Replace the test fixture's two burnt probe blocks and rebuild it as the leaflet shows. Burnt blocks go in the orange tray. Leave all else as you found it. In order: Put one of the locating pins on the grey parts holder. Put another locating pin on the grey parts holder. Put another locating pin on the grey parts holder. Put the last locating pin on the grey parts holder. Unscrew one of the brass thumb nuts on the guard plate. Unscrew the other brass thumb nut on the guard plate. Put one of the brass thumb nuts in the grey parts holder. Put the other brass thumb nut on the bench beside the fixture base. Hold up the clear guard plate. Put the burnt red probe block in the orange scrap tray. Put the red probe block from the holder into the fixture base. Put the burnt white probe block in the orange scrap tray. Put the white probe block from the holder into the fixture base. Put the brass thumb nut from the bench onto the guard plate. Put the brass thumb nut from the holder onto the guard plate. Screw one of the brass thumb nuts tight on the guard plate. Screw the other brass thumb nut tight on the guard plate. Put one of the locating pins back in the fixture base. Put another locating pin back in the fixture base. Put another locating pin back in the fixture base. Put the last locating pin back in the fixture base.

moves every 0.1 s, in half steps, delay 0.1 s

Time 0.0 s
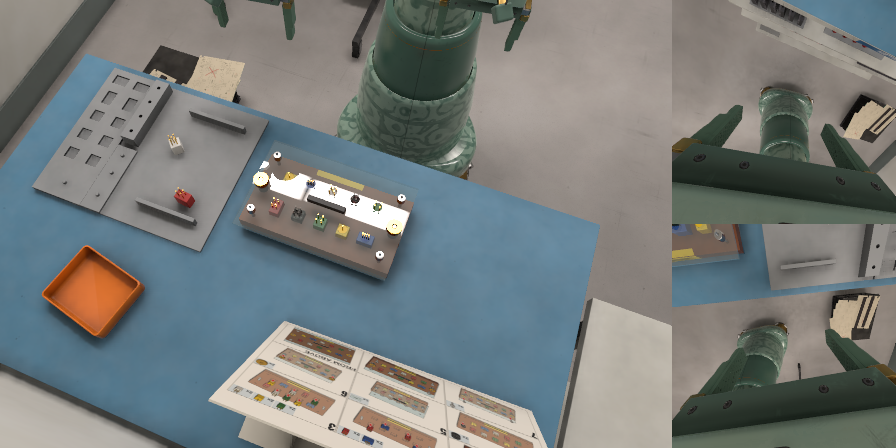C567 R462666407500600499403500524110e497613472 L557670404501600500403501524110e601617461

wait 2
R496498498500494504500
R489496493497486511500
R482496485497478518500
R476492480497470525500
R471486471496460533500e488502507
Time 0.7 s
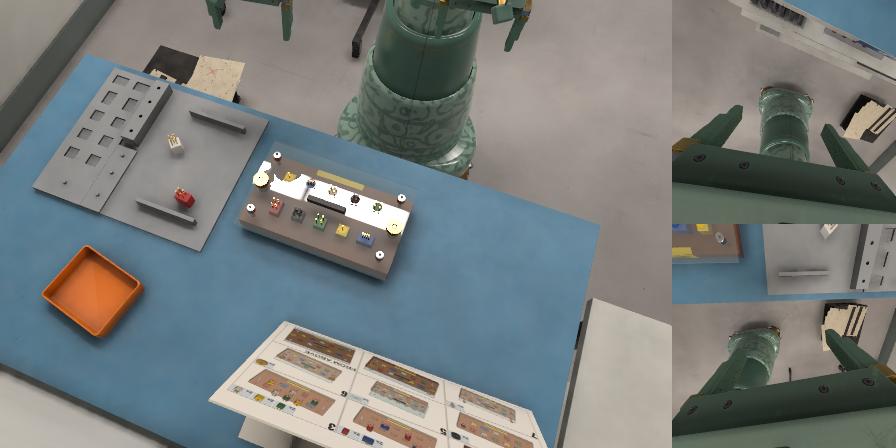C567 R460666406492600498401493514110e497613472 L557671404501600500403501524110e601617461

R468482463495450538500e485504509
R469476453497442544500e486504508
R476466442496434551500e487504510
R487458428497426556500e486504511
R505452420498418562500e485504514
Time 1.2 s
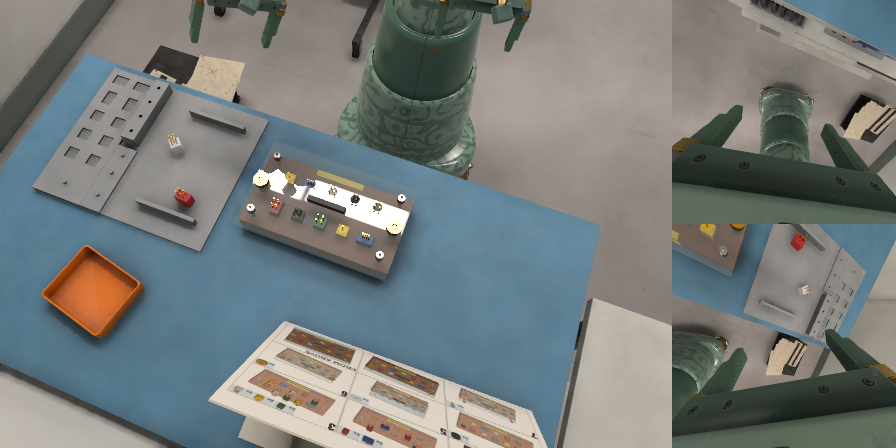C567 R452660394459590483416456468110e493614474 L557671404501600500403501524110e601617461

R529448412499410568500e484504517
R557446409500404573500e481504519
R592450413499398575500
R624454422497394579500
R638456435494396586500
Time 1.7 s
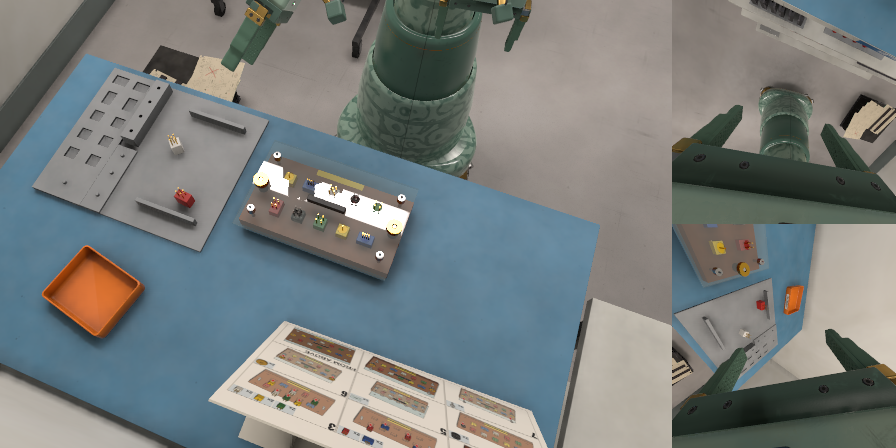C567 R463647370445556438507429430110e489614477 L557671404501600500403501524110e601617461

R628454448491402592500e470500512
R602452456486410600500e463494501
R579456461482414609500e454488490
R562474471485420614500e450484484
R554502486491422616500e449482482
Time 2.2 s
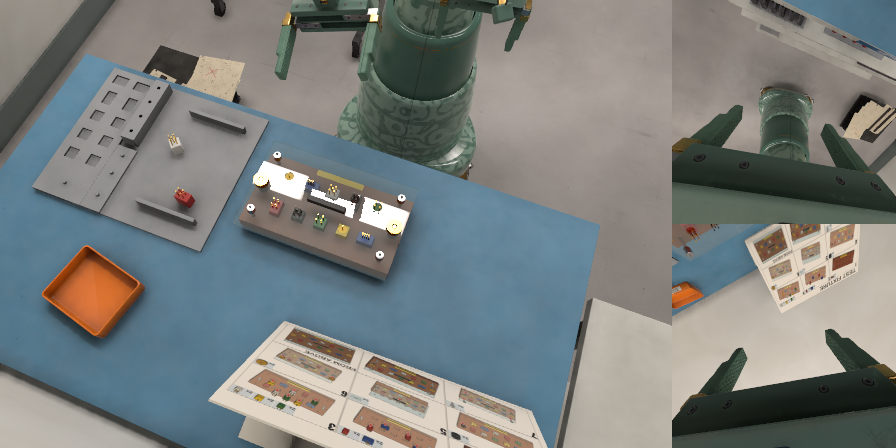C567 R493634356488515402597483485110e480613478 L557670404501600500403501524110e601617461

R548532501497422610500e451478481
R544554518503422601500e454474479
R535564530510426590500e458474474
R527568540515430578500e463472471
R516566546520432567500e469470468
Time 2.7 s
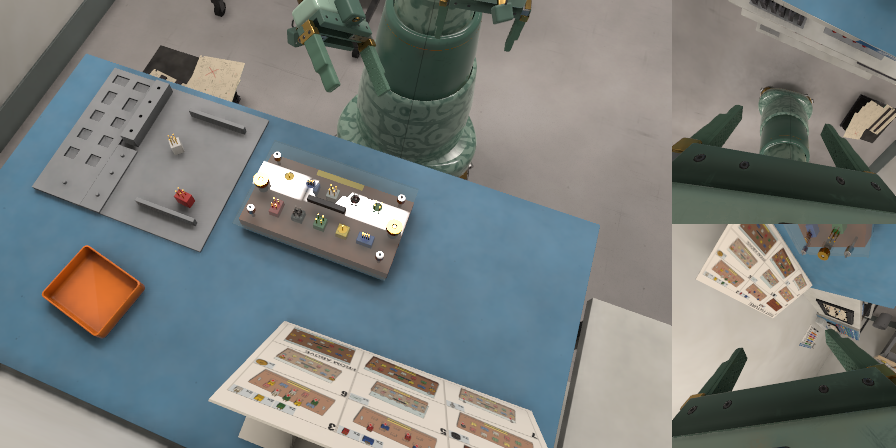C567 R506644357540529413554569548110e468607473 L557671404501600500403501524110e601617461

R501560551524436563500e472470466
R479558555525442560500e473470467
R459552555525446557500e475470471
R442544554526452554500e479470473
R428534551524456551500e480470475
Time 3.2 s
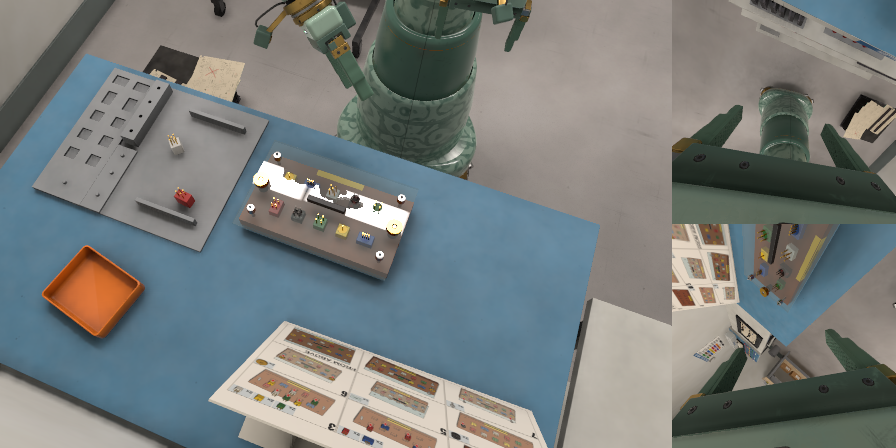C567 R504661372550573452475565572110e460600465 L557671404501600500403501524110e601617461

R420524546525462548500e482472478
R417516541523468545500e485474479
R417506537521472541500e484476482
R423500531520476537500e488478484
R431496525519480531500e493484485
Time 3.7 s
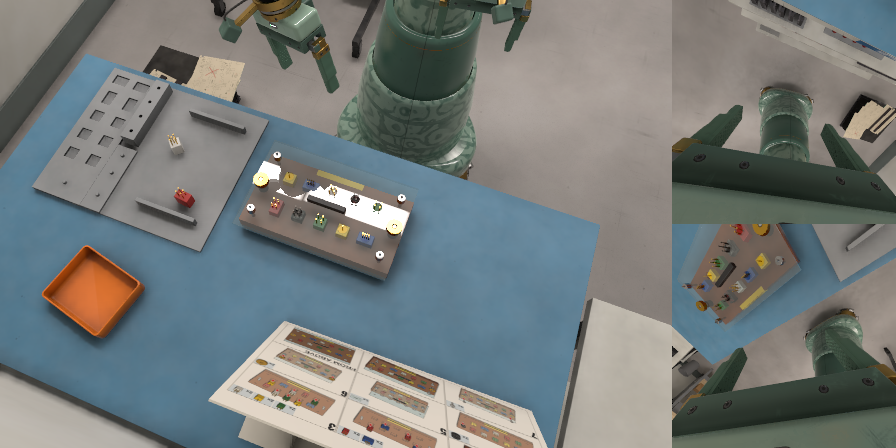C567 R481668385520597486427524564110e454592460 L557671404501600500403501524110e601617461

R440492520516484526500
R451492516511488522500
R466492509508492516500
R478494506506494510500
hold
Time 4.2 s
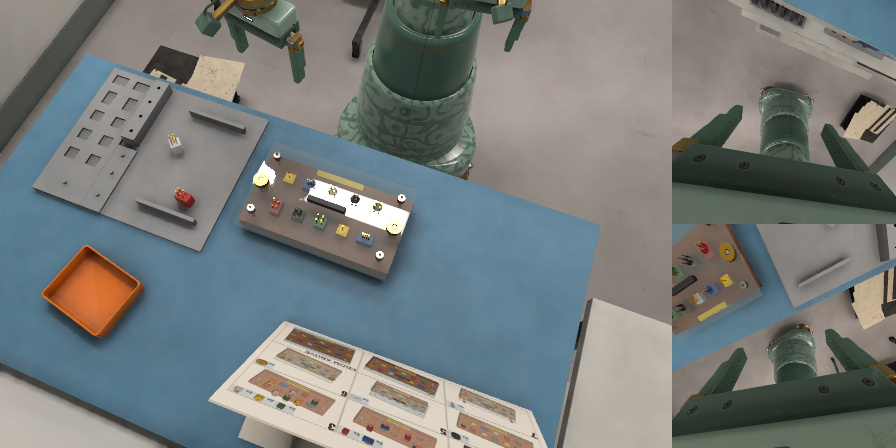C567 R468667390502600499418502556110e453589458 L557671404501600500403501524110e601617461

hold
hold
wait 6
L500498500500502500500
L496500493499510503500
L490502483498526504500
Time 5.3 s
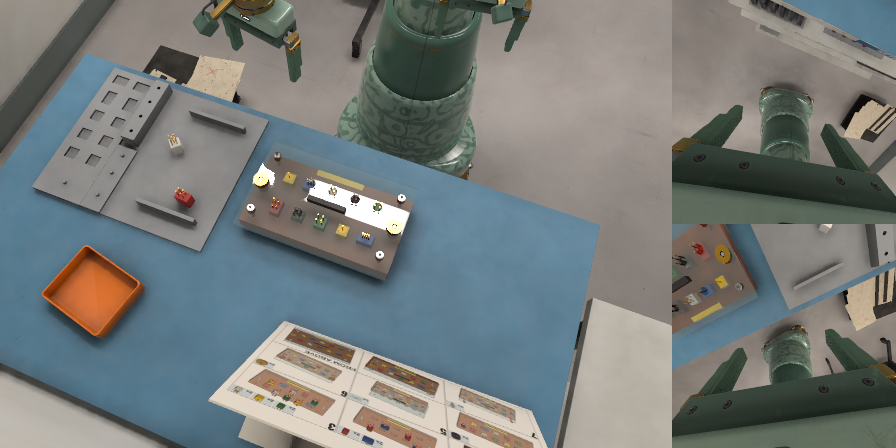C567 R467666390500600500417500555110e453589458 L557670404501600500403501526110e601617461

L486506473496544505500e528496450
L488510465497558507500e542490430
L502514454499568505500e549480419
L522516447500574504500e555470410
L547518439501574502500e564458405
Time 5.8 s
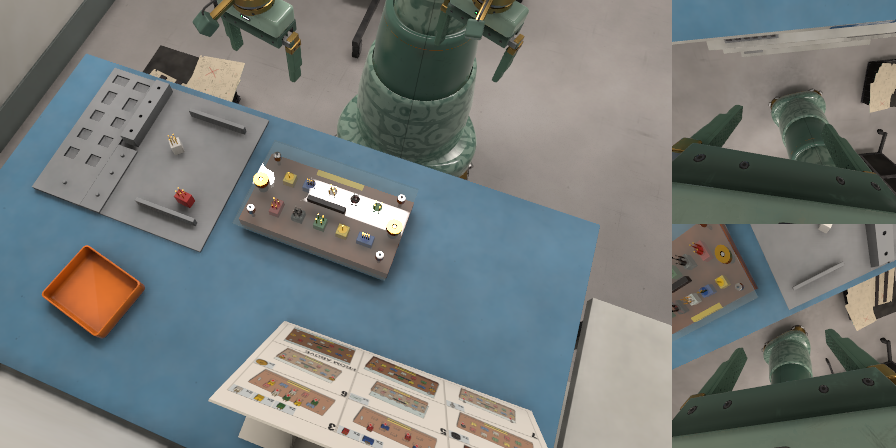C567 R467666390500600500417500555110e453589458 L555673394496600499428498569110e609614446

L573516427502568499500e568448407
L597510417501558497500e569440413
L614502414501548497500e568434423
L618492417499538498500e563434438
L614484421498528497500e554440453
